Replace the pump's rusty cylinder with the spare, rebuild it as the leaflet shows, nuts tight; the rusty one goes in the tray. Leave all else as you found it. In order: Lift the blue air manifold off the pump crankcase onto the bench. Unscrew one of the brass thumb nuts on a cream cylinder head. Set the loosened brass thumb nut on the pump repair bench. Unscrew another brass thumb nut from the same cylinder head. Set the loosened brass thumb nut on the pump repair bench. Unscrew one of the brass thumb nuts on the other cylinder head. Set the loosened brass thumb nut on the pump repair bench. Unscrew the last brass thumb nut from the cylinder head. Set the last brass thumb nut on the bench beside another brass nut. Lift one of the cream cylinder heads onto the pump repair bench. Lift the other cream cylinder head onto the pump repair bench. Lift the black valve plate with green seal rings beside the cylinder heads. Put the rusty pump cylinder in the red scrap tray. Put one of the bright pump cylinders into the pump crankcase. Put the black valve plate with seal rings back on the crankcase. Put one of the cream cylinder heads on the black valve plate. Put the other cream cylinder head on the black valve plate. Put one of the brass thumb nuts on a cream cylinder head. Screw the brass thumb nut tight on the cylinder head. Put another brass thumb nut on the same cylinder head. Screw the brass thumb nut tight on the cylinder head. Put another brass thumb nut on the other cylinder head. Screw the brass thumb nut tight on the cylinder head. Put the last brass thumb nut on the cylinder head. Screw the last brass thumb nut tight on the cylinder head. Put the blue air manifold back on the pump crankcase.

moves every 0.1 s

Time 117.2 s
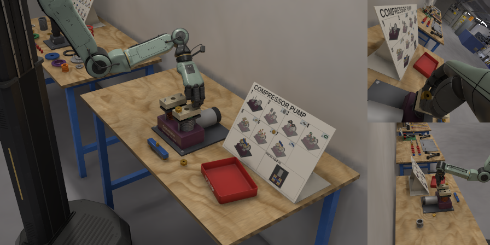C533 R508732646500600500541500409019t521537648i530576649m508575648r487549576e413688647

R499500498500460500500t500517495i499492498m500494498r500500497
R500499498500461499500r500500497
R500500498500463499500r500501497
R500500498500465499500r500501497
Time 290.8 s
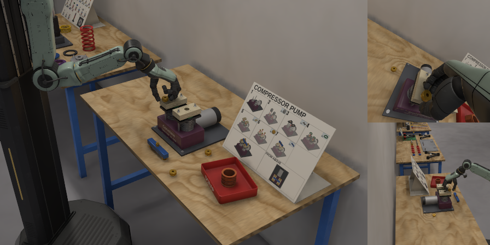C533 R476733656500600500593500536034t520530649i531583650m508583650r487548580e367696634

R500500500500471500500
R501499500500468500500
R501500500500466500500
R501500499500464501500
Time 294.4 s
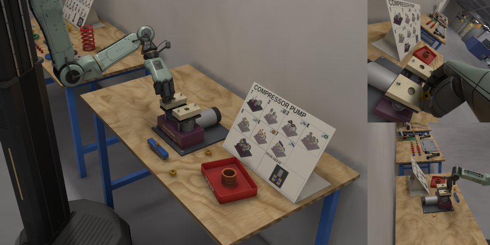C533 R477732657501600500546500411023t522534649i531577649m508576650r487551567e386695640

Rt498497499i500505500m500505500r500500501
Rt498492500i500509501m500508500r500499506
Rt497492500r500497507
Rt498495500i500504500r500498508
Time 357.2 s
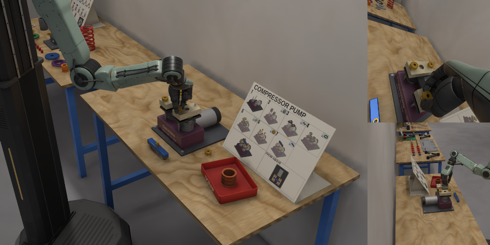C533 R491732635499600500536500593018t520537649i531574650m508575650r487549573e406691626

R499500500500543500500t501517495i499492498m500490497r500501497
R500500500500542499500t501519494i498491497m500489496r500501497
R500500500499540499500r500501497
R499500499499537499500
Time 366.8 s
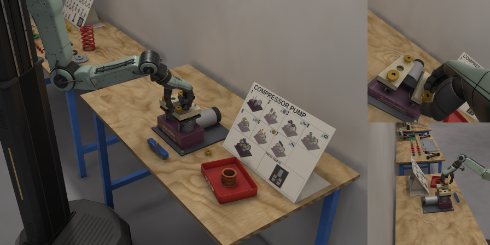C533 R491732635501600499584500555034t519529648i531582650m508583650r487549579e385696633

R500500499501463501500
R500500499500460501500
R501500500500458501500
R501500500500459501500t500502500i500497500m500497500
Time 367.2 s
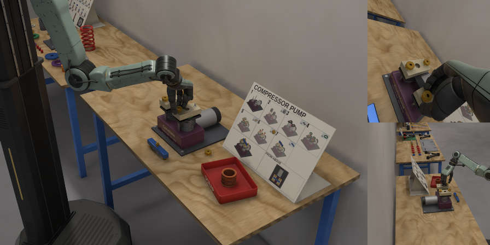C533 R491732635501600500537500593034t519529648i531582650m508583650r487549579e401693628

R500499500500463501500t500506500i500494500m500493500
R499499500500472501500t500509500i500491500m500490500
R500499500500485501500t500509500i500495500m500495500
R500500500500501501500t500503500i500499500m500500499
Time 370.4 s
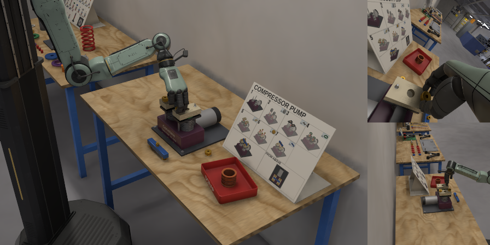C533 R491732635500600499544500410023t521533649i531575650m508575650r487551567e395694640

R499500500501460500500t498496499i500506500m500506500r500500501
R499500500501462500500t498495499i500507500m500507500r500498506
R499501500500464499500t499495500m500506500r500497508
R499501500500466499500t500499501r500497508
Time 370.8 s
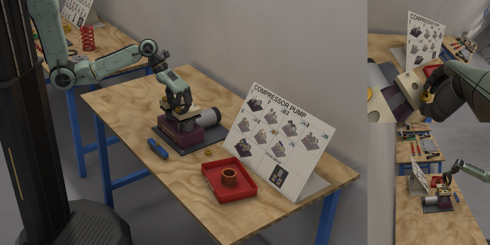C533 R491733634500600499585500448035t519528648i531582650m508582650r487548574e382696635

R500500501501468500500r500500506
R500500501501469500500i499501500r500501504
R500500500500470499500r500501503
R500500500501471499500
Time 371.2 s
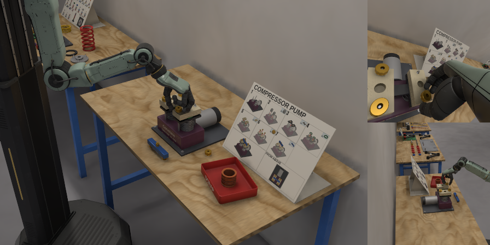C533 R491733635500600499600500491034t519529649i530583650m508582650r487549579e377696635

R500500500501471500500
R500499500500470500500
R500500500500469500500
R500501500501469500500
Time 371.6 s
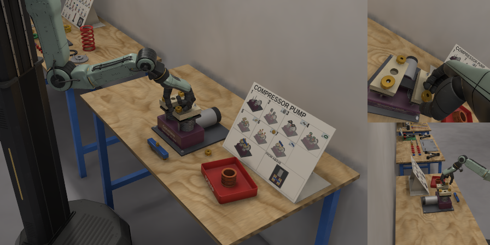C533 R491733635500600499593500537034t519529649i530583650m508582650r487548579e381696634

R500500499501467500500
R500499499501464500500
R501499500501462501500
R501500500500459501500
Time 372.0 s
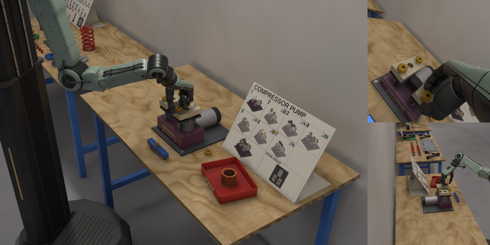C533 R491732635501600500559500580034t519529649i530583650m508582650r487548579e394694630

R500500500500457501500t500502500m500499500
R500500500500461501500t500505500i500496500m500496500
R500499500500466501500t500508500i500493500m500493500
R500499501501477501500t500505500i500490500m500490500
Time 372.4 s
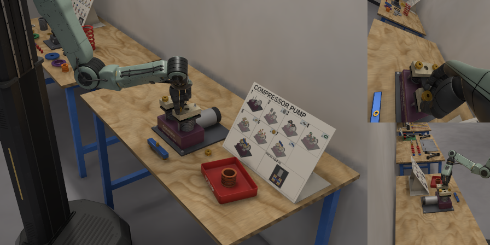C533 R491732635501600500508500600024t519535649i530578650m508578650r487549579e410690625

R500499500500489501500t500505500i500496500m500495500
R499500500t500501500i500501500m501500500
R499500500500500501500t500507498i500498499m500498498r500500499
Rt501514496i499494498m500494497r500500497
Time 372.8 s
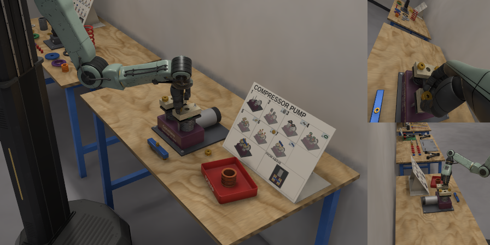C533 R491732635500600500502500600022t519536649i531576650m508576650r487549579e413689625

Rt502520493i499491497m499491496r500500496
R500500500500501500500t502518494
R500500500500511500500t502518494i499492498m500490496r500500497
R500500500500524500500t501516496i499493499m500491497r500500497
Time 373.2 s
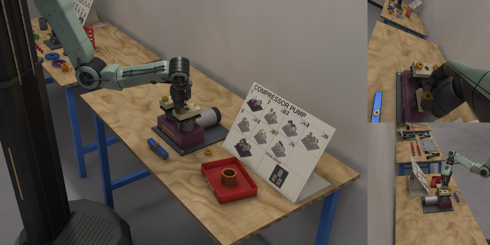C533 R491733635500600500514500599019t520538648i531575649m508576649r487549575e411689625

R500500500500535500500t500512497i499495499m500493498r500500497
R500500500500543500500t500514496i499494498m500492497r500501497
R500500500499544499500t501516496i499493498m500491497r500501497
R500500500499541499500t501518494i498492497m499490496r500501497
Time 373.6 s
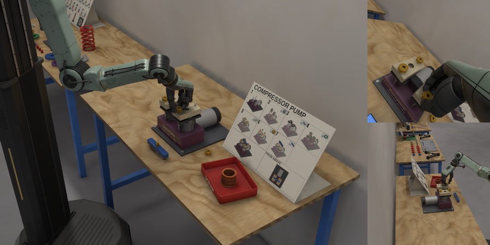C533 R491732635499600500570501572019t520537649i531575650m509576650r487550571e395694629

R500500500500537499500r500501497
R500500499500534499500
R501500499499533499500t501517495i499492498r500501498
R501500499499531500500
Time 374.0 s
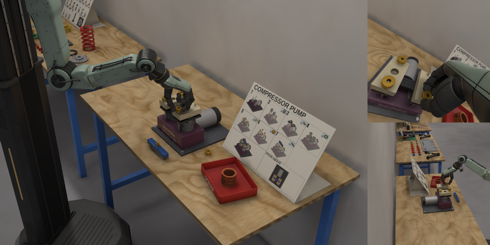C533 R491733635500600500596500527019t521538648i531575649m507575649r487551568e382696634

R500500499500530500500
R500500499500529499500
R500500499499529499500
R500500499499529500500t499518495m500491497r500501500
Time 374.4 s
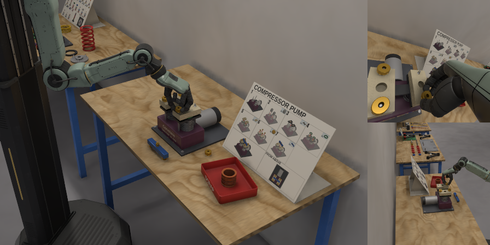C533 R491733635500600500598500483019t521538648i531575650m507575649r487551568e377696634

R500500499500529500500
R500500498500529500500
R500500498500531501500
R500500498500533501500
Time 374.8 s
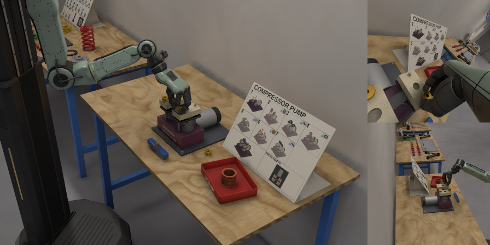C533 R491732635501600501580500440019t521537649i531575650m508575650r487552568e380696635

R500501498500534501500t498518494
R500501498500537501500
R499500498500539502500
R499500498499537502500
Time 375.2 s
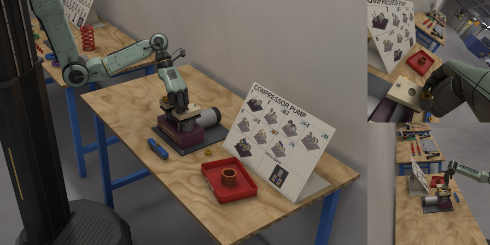C533 R491733635502600501536500407019t521536649i531574649m508574650r487552568e392695639

R499500498499532502500t499515496i499495499m500495498
R498500498500521502500t500505499i500499500m500498500
R498500498500507502500t501500500i500501500m500501500
R498500498500489502500t501500500i500501500
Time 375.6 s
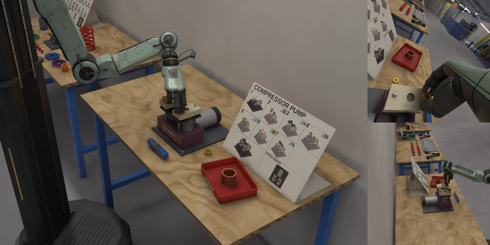C533 R492732635501600499515499401022t520534649i531574650m508575650r487552568e402692642

R498501499500474501500t501500500i500502500m500501500
R498501499501465501500i500502500m500502500
R498501499501461501500t499499499i500504500m500504500
R498501500500461500500t499495499i500506500m500507500r500499503
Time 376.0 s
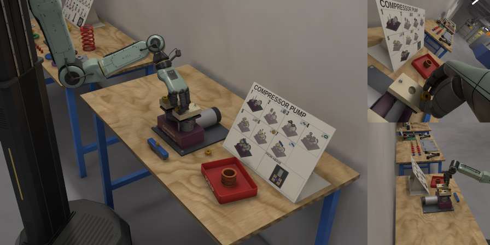C533 R491732635500600500562500422026t521532649i531578650m508578650r487552568e389695638

R499501500500463500500t498495499r500499506
R499501500500465500500t498497500i500504500r500499506
R499501500500467500500t499500500r500499507
R499501500501469500500r500499506
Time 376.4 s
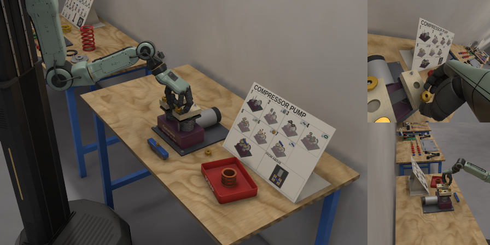C533 R491732635500600499593500463035t520529649i531582650m508583650r487550575e379696635

R499501501501470500500r500498505
R499501501500470500500
R500500500500471500500
R500500499501471500500r500500501
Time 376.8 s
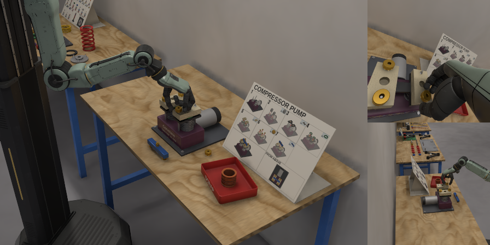C533 R491732635500600499600500507034t520529649i531583650m508583650r487548579e378696634

R500501500501470500500
R500501500501469500500
R500500500501468500500
R500500500500466501500
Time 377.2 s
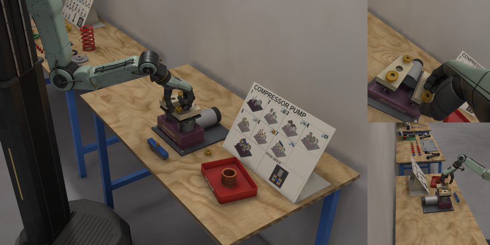C533 R491733635501600500585500552034t520529649i531583650m508583650r487549580e384696633

R500500500500463501500
R500500499500461501500
R500500499500459501500
R500500500501458501500t500502500i500498500m500497500
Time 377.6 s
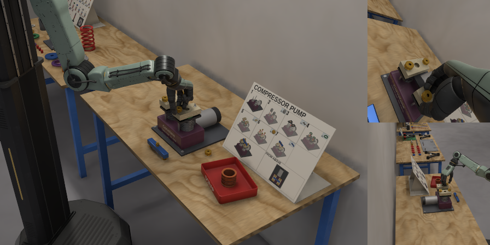C533 R491733635501600499540500592034t520529649i531583650m508583650r487549580e399693628

R500499500501462501500t500506500i500495500m500494500
R500499500500470501500t500509500i500492500m500491500
R500500501500482502500t500509500m500495500
R499500501500496502500t500504500i500496500m500500499
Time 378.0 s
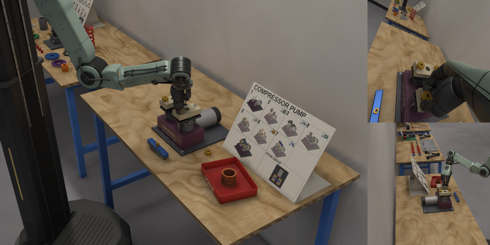C533 R491733635501600500504500600021t520536649i531576650m508576650r487549580e412689625

R499500500500514501500t500501499i499500500m500498499
R499500500500529500500t500508497i499497499m500494498r500500498
R499500500500538500500t501515495i499493498m500490497r500500496
R499500500500543500500t502518494i499491497m500490496
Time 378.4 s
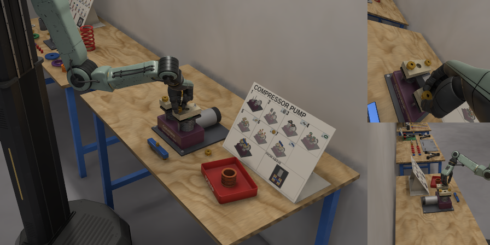C533 R491733635499600500548500588019t519538648i531575650m508575650r487549577e403692627

R499500500500543500500t502517495r500500496
R500499500500540499500r500500497
R500499500499538499500r500500497
R500499500499534499500t503517495r500500497
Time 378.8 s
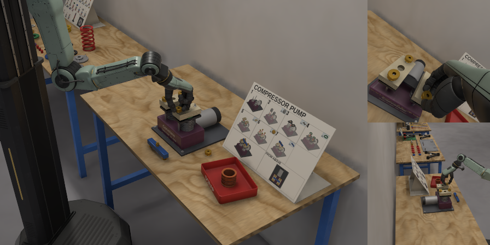C533 R491733635499600500589501546018t519538648i531575649m508575649r487549573e386695632

R500499500500531499500
R500499499500530499500r500501497
R500499499499530499500
R500499500499530500500r500501497
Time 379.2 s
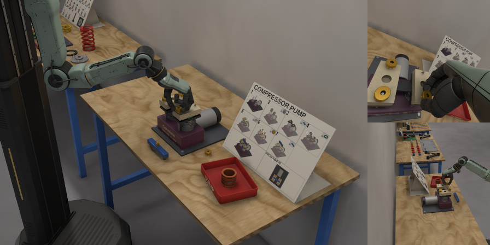C533 R491733635500600500600500501018t521538648i531575649m508575649r487550570e378696634

R500499499500529500500
R500499499500529500500t501516495r500501498
R500499499500530500500
R500499499499531500500
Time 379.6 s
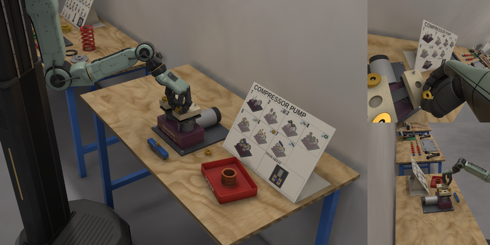C533 R491733635500600500590500457018t521538648i531575649m508574649r487551568e378696635

R500499499499531500500r500501499
R500499499500532500500
R500499498500535500500
R500499498500538501500
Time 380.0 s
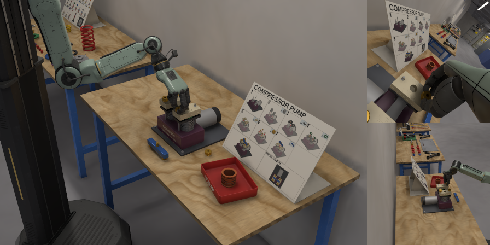C533 R491733635501600500558500418018t521537648i531575649m508574649r487551567e386695637

R500499498500538501500
R500499498500535501500
R500499498500527501500t500510498i499496499m500496499
R499499498500515501500t500501500i500501500m500499500
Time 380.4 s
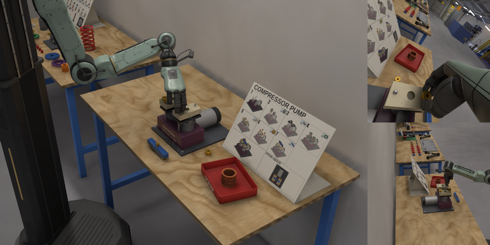C533 R491733635501600500515500401019t520536648i531574649m508574649r487551567e400693641

R499499498500506501500t501500500m500501500
Rt501500499i500502500
Rt501501499m500502500
Rt500501499i500502500m500502500
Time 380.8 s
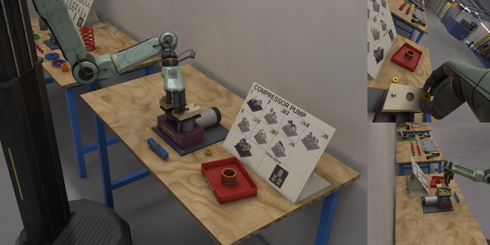C533 R491733635501600500513500401023t521533648i531576649m508575649r487551567e401693642

Rt500498500i500505500m500505500
Rt500494500i500508500m500508500r500498505
Rt499493500m500508500r500498506
Rt499495500r500500508
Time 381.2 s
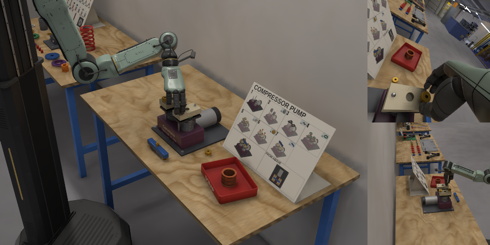C533 R491733635500600500513500401037t520527648i531584649m508583649r487550572e401693642

Rt499499500r500499507
R500498501500498500500r500499506
R500495500500496500500
R500490500500492500500r500499502
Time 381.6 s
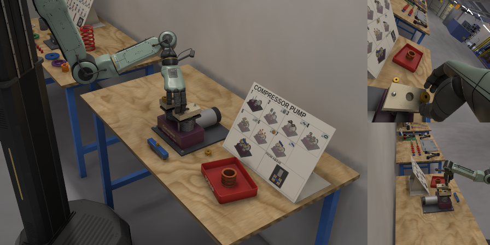C533 R491731635500600500517500401038t519527648i531584649m508585649r487549579e401693642

R500485500500488500500
R501482499500485500500r500500501
R504480497500483500500
R510484495500482500500
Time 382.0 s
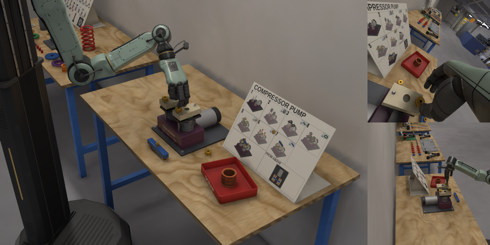C533 R492723634500600500540500408038t519527648i531584649m508585649r487548580e397694640

R516491492500482500500
R519496490500482500500
R520499489500482500500
R520502489500482499500
